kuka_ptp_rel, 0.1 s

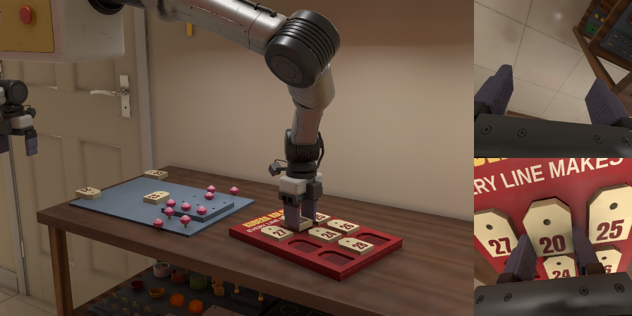R joints -9 74 -40 103 56 -50 -45, 265 -490 47, 0 0 -100, 97 -26 0, 47. L joints -37 19 22 131 28 -98 10, 180 400 118, 0 0 -100, 22 -98 0, 94. Torso joints 491. Camera -797 -981 499, 82 51 -26, 53 -85 -1

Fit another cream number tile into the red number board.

R: PTP_REL {A1 0.06, A2 -0.47, A3 -0.11, A4 -0.49, A5 -0.20, A6 0.06, A7 -0.16}
R: GRIP(57.0)
